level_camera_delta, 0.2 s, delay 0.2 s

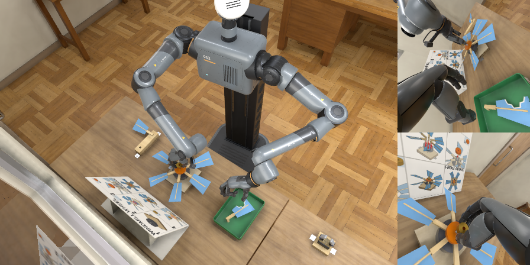R -222 1271 654, 1 100 -1, -98 1 20, 22, tips 17 28 123, 25 66 125, 6 66 125, -13 42 57. L 28 1227 475, -18 92 -36, 93 3 -37, 63, tips 16 -7 123, 27 -86 125, 6 -86 125, -13 -40 67. Base. Camera 1397, -8 83 55, 99 10 0

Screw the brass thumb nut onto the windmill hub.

R499506501500500500486t501514496i499492498m500494498r500499500 L500500500500500500501t500500500i500500500m500500500r500500500 B500500500
